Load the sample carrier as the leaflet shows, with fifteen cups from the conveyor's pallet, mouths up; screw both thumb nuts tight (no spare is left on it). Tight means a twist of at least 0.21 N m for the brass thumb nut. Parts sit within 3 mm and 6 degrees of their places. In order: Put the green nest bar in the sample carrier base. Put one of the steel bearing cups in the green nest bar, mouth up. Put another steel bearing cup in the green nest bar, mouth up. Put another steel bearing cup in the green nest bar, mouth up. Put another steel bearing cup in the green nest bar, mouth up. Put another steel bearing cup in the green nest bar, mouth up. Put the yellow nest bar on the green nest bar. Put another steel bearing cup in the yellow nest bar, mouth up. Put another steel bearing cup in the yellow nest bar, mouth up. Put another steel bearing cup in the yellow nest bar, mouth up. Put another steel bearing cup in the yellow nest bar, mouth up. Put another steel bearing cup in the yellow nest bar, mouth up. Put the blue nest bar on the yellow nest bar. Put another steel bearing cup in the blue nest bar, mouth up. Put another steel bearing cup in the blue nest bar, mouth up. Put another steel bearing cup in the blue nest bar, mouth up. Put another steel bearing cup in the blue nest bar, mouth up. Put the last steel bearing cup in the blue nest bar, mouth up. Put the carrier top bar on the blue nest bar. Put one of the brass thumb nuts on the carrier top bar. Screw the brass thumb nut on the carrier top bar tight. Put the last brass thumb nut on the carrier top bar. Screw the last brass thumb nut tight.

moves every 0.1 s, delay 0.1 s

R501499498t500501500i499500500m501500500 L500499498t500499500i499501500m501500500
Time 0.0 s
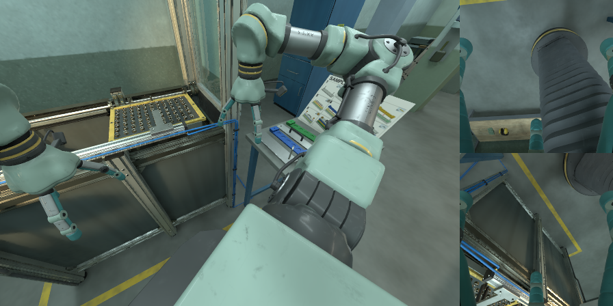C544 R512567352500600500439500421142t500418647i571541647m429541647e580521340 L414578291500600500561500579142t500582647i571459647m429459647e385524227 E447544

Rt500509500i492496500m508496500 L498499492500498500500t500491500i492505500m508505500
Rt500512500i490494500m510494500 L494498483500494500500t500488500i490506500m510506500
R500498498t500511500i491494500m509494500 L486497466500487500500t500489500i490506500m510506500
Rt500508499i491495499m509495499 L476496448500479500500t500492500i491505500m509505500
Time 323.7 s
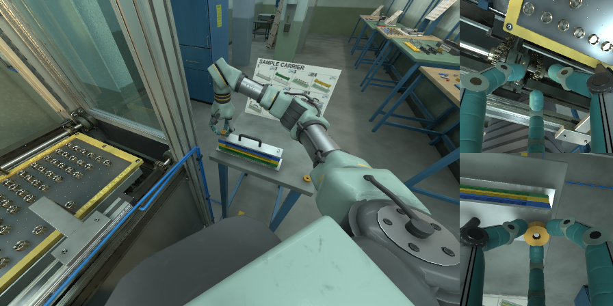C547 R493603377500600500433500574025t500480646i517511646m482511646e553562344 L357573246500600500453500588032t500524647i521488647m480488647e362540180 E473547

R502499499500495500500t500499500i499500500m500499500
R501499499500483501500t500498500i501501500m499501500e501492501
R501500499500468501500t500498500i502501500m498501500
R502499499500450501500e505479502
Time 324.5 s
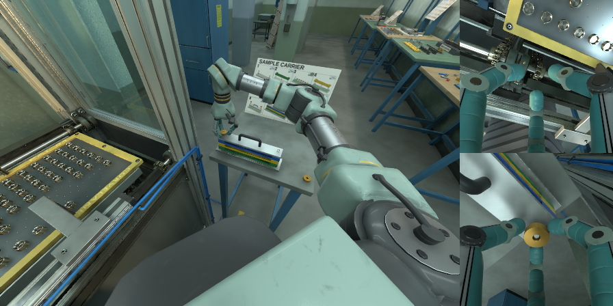C547 R492603377500600500400500503031t500477646i520512646m479512646e555554345 L357573246500600500453500588032t500524647i521488647m480488647e361539180 E473547

R502499500500421501500
R502498500500421501500t500499500i501500500m499500500
R502498499500421501500
R501499499500421501500t500499500m499501500
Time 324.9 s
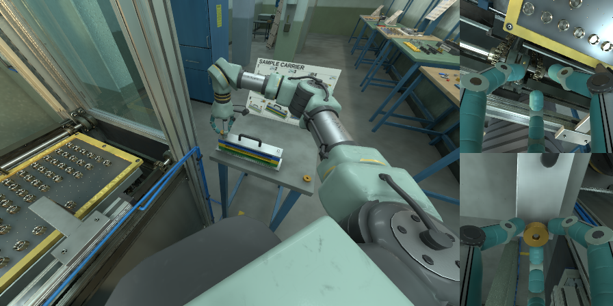C547 R493603377500600499434499425031t500476646i520512646m479512646e555549345 L357573246500600500453500588032t500524647i521488647m480488647e361539180 E473547

R501499499501421501500i501500500
R501499499501421500500
R501498499501421500500
R502498500500421500500
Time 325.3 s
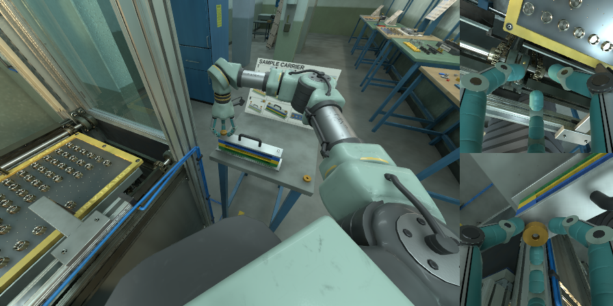C547 R492603377500600500516500401033t500476646i521512646m479513646e556545345 L357573246500600500453500588032t500524647i521488647m480488647e361539180 E473547

R502499499500421501500
R502499500500421501500
R501499499500420501500
R501498500500420501500
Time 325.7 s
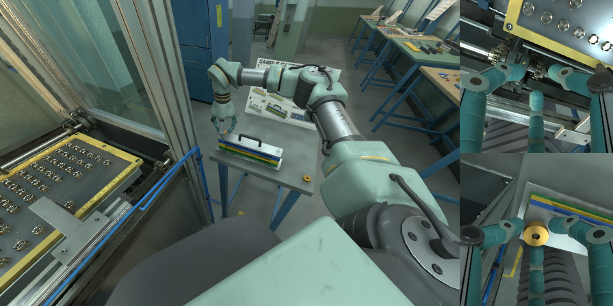C547 R493603377500600500587500450033t500476646i521512646m479513646e555541345 L357573246500600500453500588032t500524647i521488647m480488647e361539180 E473547

R501499499500421501500
R502499499500421501500
R502499499500421501500
R502499499501421500500
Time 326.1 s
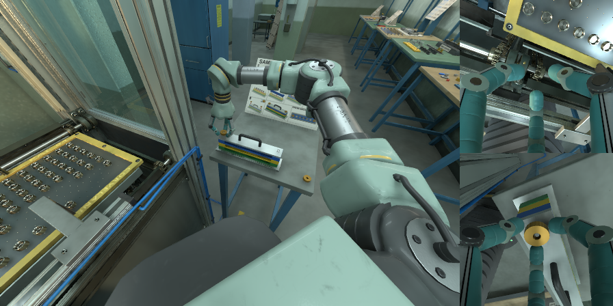C547 R492603377500600499593500536033t500476646i521512646m479513646e555537344 L357573246500600500453500588032t500524647i521488647m480488647e361539180 E473547

R501498500501421501500
R501498499500421501500
R502499500500425500500
R502499499500445500500
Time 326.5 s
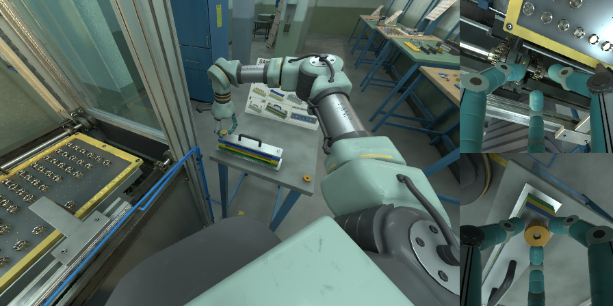C547 R492603377500600500532500595033t500476646i521512646m479513646e555534344 L357573246500600500453500588032t500524647i521488647m480488647e361539180 E473547

hold
R501499499500487500500
hold
hold
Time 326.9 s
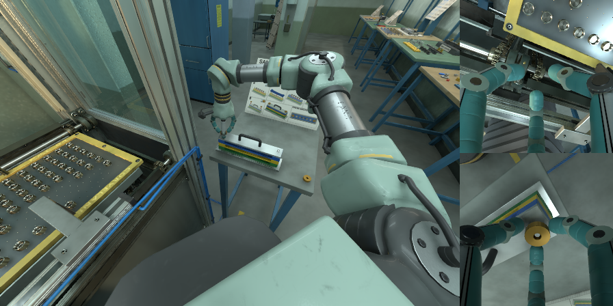C547 R493603377500600500495500600033t500476646i521512646m479513646e554533344 L357573246500600500453500588032t500524647i521488647m480488647e361539180 E473547

hold
hold
R501499499500504501500t500504500i494497500m504498500
R501498499500509501500i492496500
R501498500500521500500i497498500m504498500
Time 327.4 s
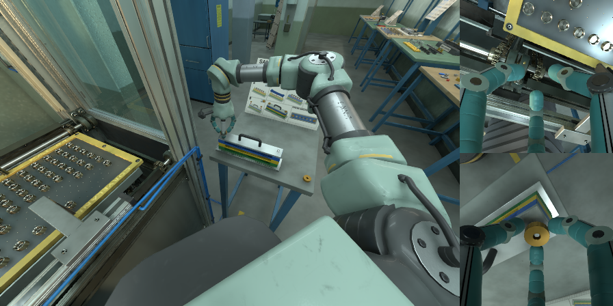C547 R492603377500600500496500600030t500477646i519511646m480512646e554533344 L357573246500600500453500588032t500524647i521488647m480488647e361539180 E473547

R502498500500534500500t500504500i501501500m499500500
R502499499500551500500t500502499i496498498m503497498e499510502
R502499499500564500500t500505498i491496497m507495497
R502499500500573500500t500502499i493497498m505496498
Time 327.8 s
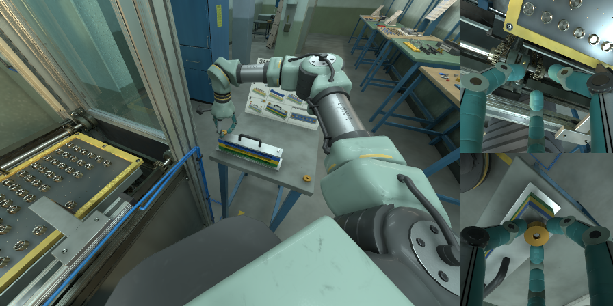C547 R492603377500600500536500593027t500479646i519510647m481511646e555534344 L357573246500600500453500588032t500524647i521488647m480488647e361540180 E473547

R502499500500577500500t500502499i492498497
R502499499500578500500t500503499m505497498
R502499499500579500500t500505498i491498497m506497498
R502499499500579500500i491498496m507497497
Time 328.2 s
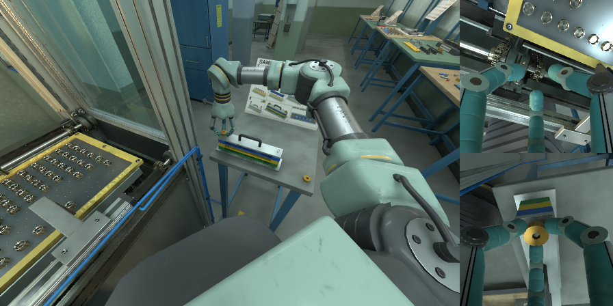C547 R492603377500600500594500535026t500479646i518509646m482510646e555537344 L357573246500600500453500588032t500524647i521488647m480488647e361540180 E473547

R501499499500579500500i490498496m507496497
R502499499500579500500t500505498
R501499499500579500500
R501499499499578500500
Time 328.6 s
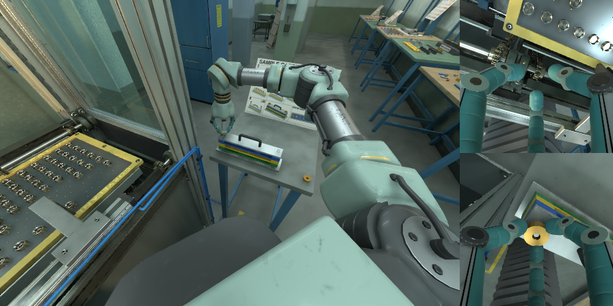C547 R492603377500600500587500450025t500480646i518509646m482510646e556540345 L357573246500600500453500588032t500524647i521488647m480488647e361540180 E473547

R501499499499578500500
R501499499499578500500
R501499499500579500500
R501499499500579500500e498517501
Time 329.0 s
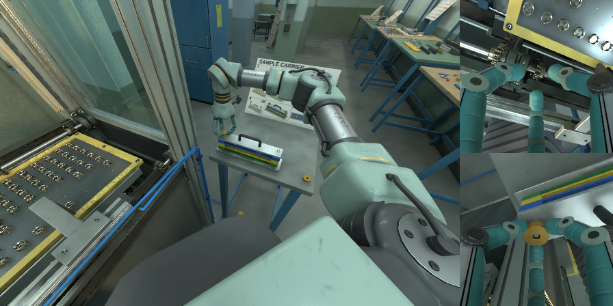C547 R492603377500600500517500402025t500480646i518509646m482510646e556543345 L357573246500600500453500588032t500524647i521488647m480488647e361540180 E473547

R501499499500579500500
R501499499500579500500
R501499499499579500500
R501499499499578500500
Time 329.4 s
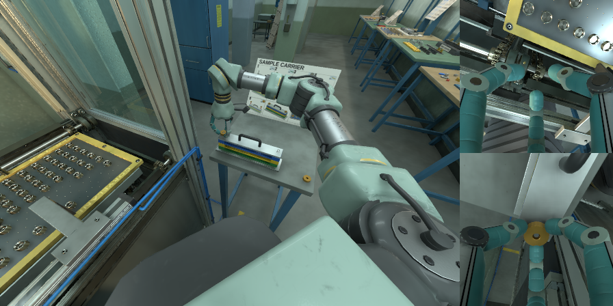C547 R492603377499600500435500424025t500480646i518509646m482510646e556548345 L357573246500600500453500588032t500524647i521488647m480488647e361540180 E473547

R501499499499578500500
R501499499500578500500
R501499499500579500500
R501499499500579500500
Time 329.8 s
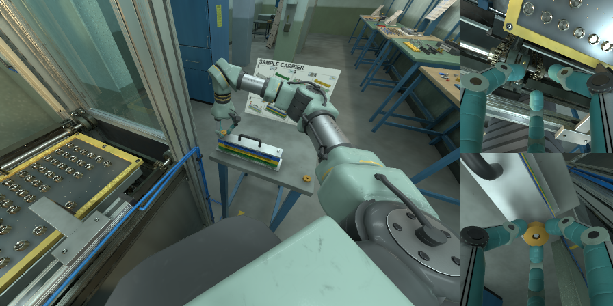C547 R492603377499600500400499501025t500480646i518509646m482510646e555553345 L357573246500600500453500588032t500524647i521488647m480488647e361540180 E473547

R501499499499575500500
R501499499499554500500
R501499499500531500500
Rt500504499i491499497m506497498
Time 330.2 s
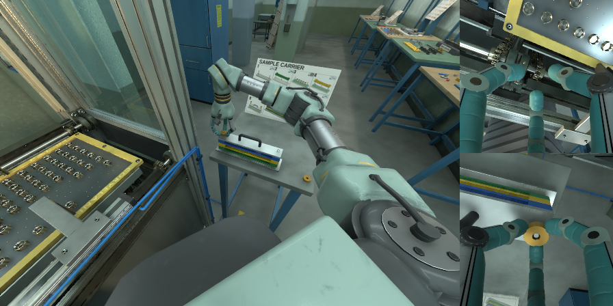C547 R492604377499600500427500569025t500480646i518510646m482510646e554557345 L357573246500600500453500588032t500524647i521488647m480488647e361540180 E473547

R502499499500504500500t500503499i493499498m505498498
hold
hold
R501499500500499500500t500501499i496499498m503499499
R501499500500495500500t500499500i499500500m500499500
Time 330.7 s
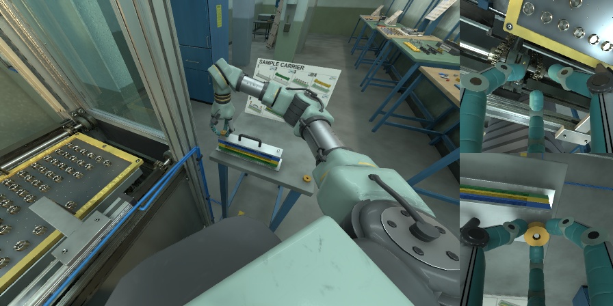C547 R492604377500600500432500573025t500480646i518510647m482511646e554558345 L357573246500600500453500588032t500524647i521488647m480488647e361540180 E473547

R501499500500484500500t500498500i501501500m499500500
R501499500500470500500t500497500i502502500m498501500
R502499499500453500500i502502500m498502500
R502499499500439501500i502501500
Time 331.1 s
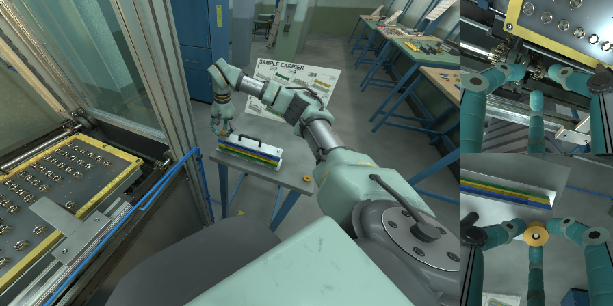C547 R492604377500600500422500563029t500478646i519511647m480511646e554557345 L357573246500600500453500588032t500524647i521488647m480488647e361540180 E473547

R502498499500431501500t500499500i502501500
R502498499501427501500
R501498499501426500500
R501499500501426500500t500499500
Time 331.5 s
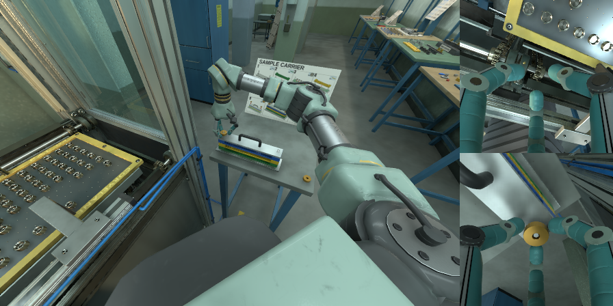C547 R492604377500600500400500496033t500476646i521513647m479512647e555553345 L357573246500600500453500588032t500524647i521488647m480488647e361540180 E473547

R501499500500425500500
R501499500500425500500e498491500
R502499499500425500500
R502499499500426501500
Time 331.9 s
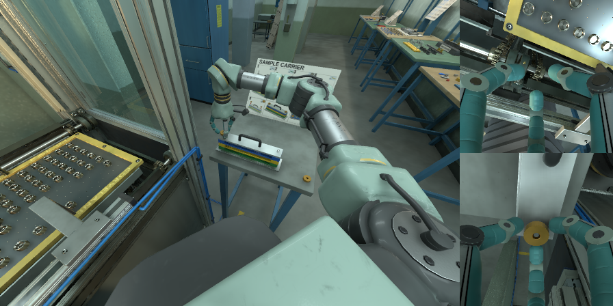C547 R492604377500600500436500423034t500475646i521513647m479512647e555548345 L357573246500600500453500588032t500524647i521488647m480488647e361540180 E473547

R502499499500426501500
R501498499500426501500
R501498499501425500500
R501498500501425500500
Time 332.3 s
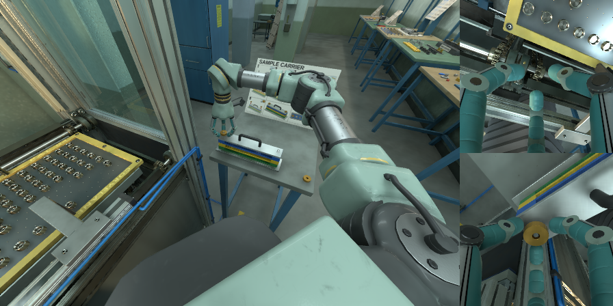C547 R492604377500600500513500401034t500475646i521513647m479512647e556545345 L357573246500600500453500588032t500524647i521488647m480488647e361540180 E473547

R501499500501425500500
R502499499500425500500
R502499499500425501500
R502499499500426501500
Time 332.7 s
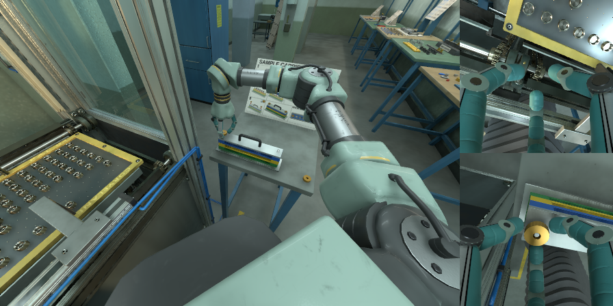C547 R492604377500600500582500443034t500475646i521513647m479512647e555541345 L357573246500600500453500588032t500524647i521488647m480488647e361540180 E473547

R502499499500426501500
R501499499500426500500
R501498500501425500500
R501499500501425500500
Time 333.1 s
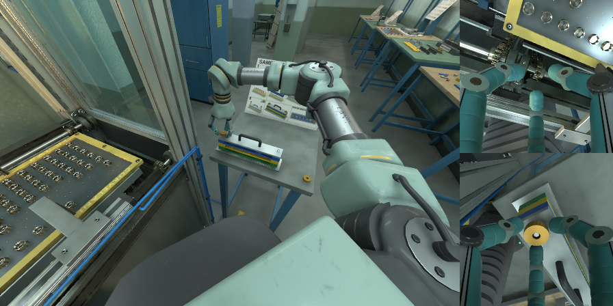C547 R492604377500600500597500523034t500475646i521513647m479512647e555538345 L357573246500600500453500588032t500524647i521488647m480488647e361540180 E473547

R502499500500425500500
R502499499500425500500
R502499499500426500500
R501498499500429501500
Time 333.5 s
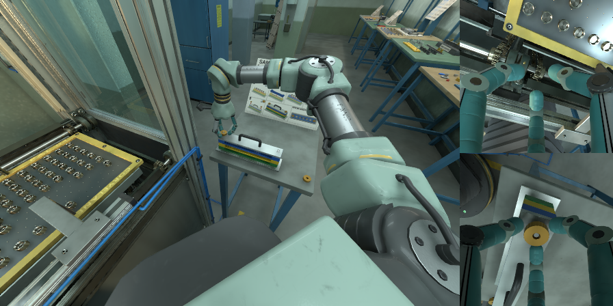C547 R492604377500600500548500587034t500475646i521513647m479512647e555535344 L357573246500600500453500588032t500524647i521488647m480488647e361540180 E473547

R501498499500449500500
R501499499500471500500
R501499499500488500500
hold
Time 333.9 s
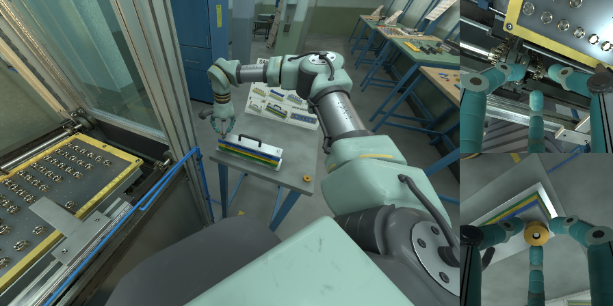C547 R492603377500600500488500599034t500475646i521513647m479512647e554533344 L357573246500600500453500588032t500524647i521488647m480488647e361540180 E473547

hold
hold
hold
R502499500500504500500t500507500i496497500m504498500
R502499500500509500500t500510500
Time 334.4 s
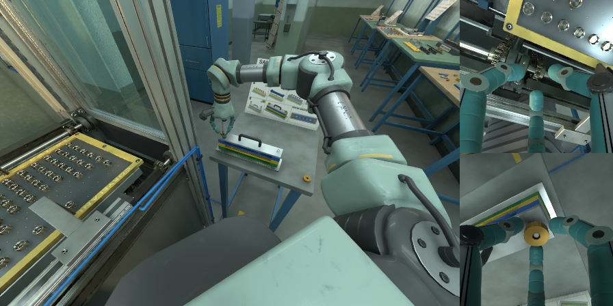C547 R492603377500600500484500599034t500475646i521513647m479512647e554533344 L357573246500600500453500588032t500524647i521488647m480488647e361540180 E473547

R502499499500520500500t500504500i496497500m504498500
R502499499500532500500t500499500i495497500m504497500
R502500500500548500500t500503498i496498498m503497498
R502500500500561500500t500507497i491496496m507495496
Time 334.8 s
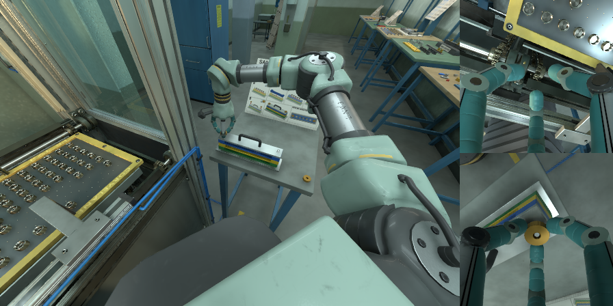C547 R492603377500600500502500600027t500479647i519510647m482511647e554533344 L357573246500600500453500588032t500524647i521488647m480488647e361540180 E473547

R502500499500569500500t500507498i493498497m505496497e500513502
R502499499500572500500i493498497
R502499499500574500500t500507498i493497497m505496498
R502499499500574500500t500507497i492496496m506495497
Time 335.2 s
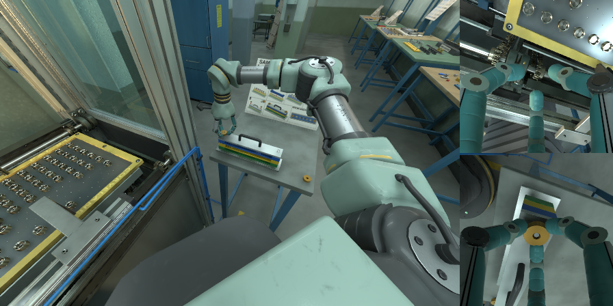C547 R492604377500600500567500575025t500480647i518510647m482511646e555536344 L357573246500600500453500588032t500524647i521488647m480488647e362540180 E473547

R502499499500574500500i491496496m507494497
R502500499500574500500
R502499499500574500500
R502499499500575500500
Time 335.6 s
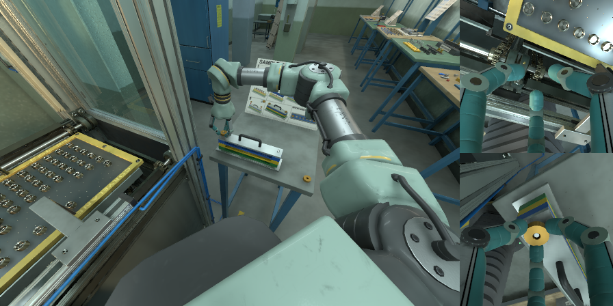C547 R492604377500600500600500502025t500480646i518510647m482510646e556539345 L358573246500600500453500588032t500524647i521488647m480488647e362540180 E473547

R502499499500575500500
R502499499500574500500
R502499499500574500500
R502499499500574500500
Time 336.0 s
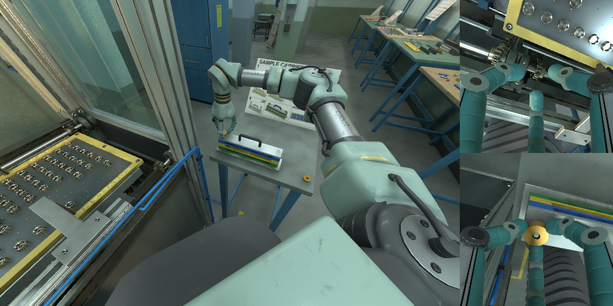C547 R493604377500600500569500427025t500480647i518510646m482510647e556542345 L358573246500600500453500588032t500524647i521488647m480488647e362540180 E473547

R502499499500574500500
R501499499499574500500
R501499499499574500500
R501499499500574500500
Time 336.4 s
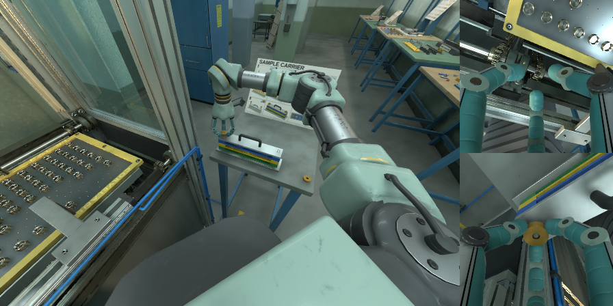C547 R493604377500600500493500400025t500480646i517510646m482510647e556545345 L357573246500600500453500588032t500524647i521488647m480488647e362540180 E473547

R501499499500574500500
R501499499500574500500
R502499499500574500500i493495497
R502499499500574500500
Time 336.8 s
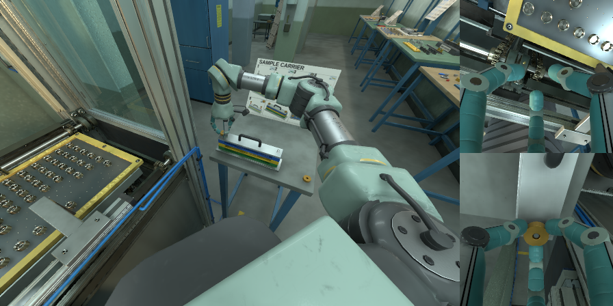C547 R492604377500600500422500437025t500480646i517510646m482510647e556549345 L357573246500600500453500588032t500524647i521488647m480488647e361540180 E473547

R502499499499575500500
R501499499499575500500e495518499
R502499499499574500500
R502500499500570500500
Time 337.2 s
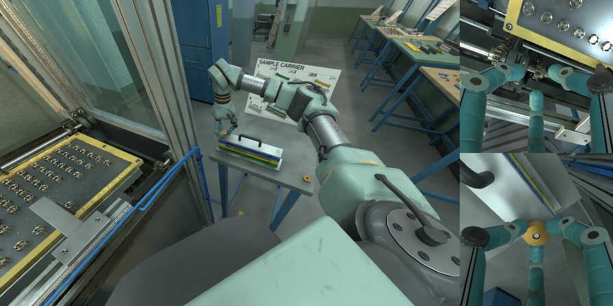C547 R493604377500600500401500515025t500480646i518510647m482510647e555554345 L357573246500600500453500588032t500524647i521488647m480488647e362540180 E473547

R502499499500551500500
R502499499500529500500
R501499499500512500500
hold
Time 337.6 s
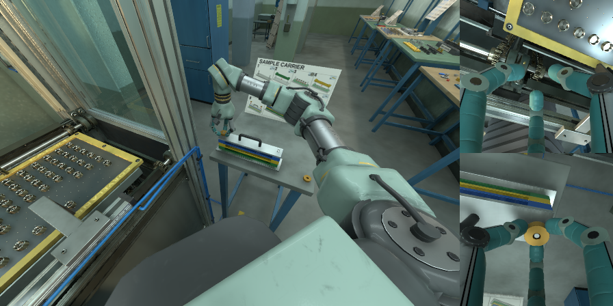C547 R493603377500600500429500570025t500480646i518510647m482511647e554557345 L357573246500600500453500588032t500524647i521488647m480488647e362539180 E473547

Ri492496496m507493496
hold
hold
R502499500500499500500t500503499i496498498m504497498
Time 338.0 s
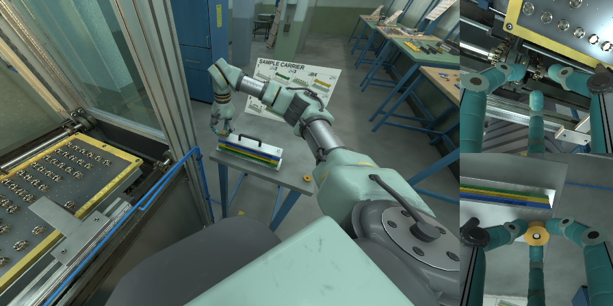C547 R492603377500600500432500573025t500480646i518510647m482510647e554558345 L357572246500600500453500588032t500524647i521488647m480488647e361539180 E473547

R502499500500495500500t500501500i500500501m500501500
R502499499500484500500t500498500i502500500m499501500
R502499499500470500500t500497500i503501500m498502500
R502499500500453500500t500496500i503501500m497502500
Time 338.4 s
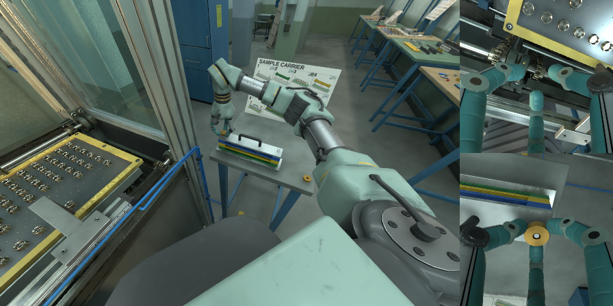C547 R493603377500600500427500569027t500479647i519511647m481511647e554557345 L357572246500600500453500588032t500524647i521488647m480488647e361539180 E473547

R501499500500439501500i502501500
R501499499500431501500i502501500
R501498499500427501500i501501500
R502498499500426500500
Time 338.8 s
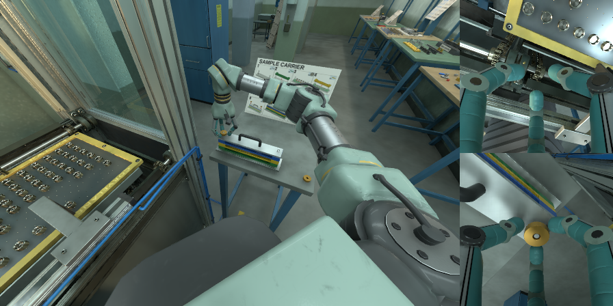C547 R492604377500600500401500516034t500475647i521512647m478513647e555554345 L357572246500600500453500588032t500524647i521488647m480488647e361539180 E473547

R502498500501426500500
R502499500500426500500
R501499499500426501500
R501499499500425501500
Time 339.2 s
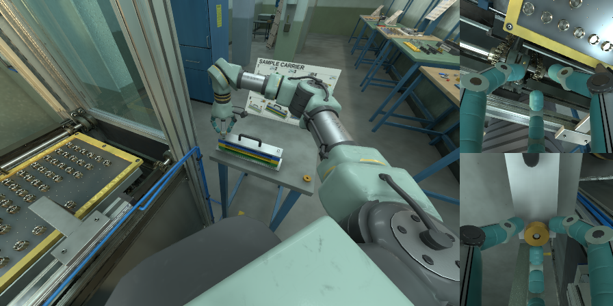C547 R493604377500600500421500438034t500475647i522512647m478513647e555549345 L357572246500600500453500588032t500524647i521488647m480488647e361539180 E473547

R501499499500425501500
R502499499501425500500
R502499499501426500500
R501498499500426500500
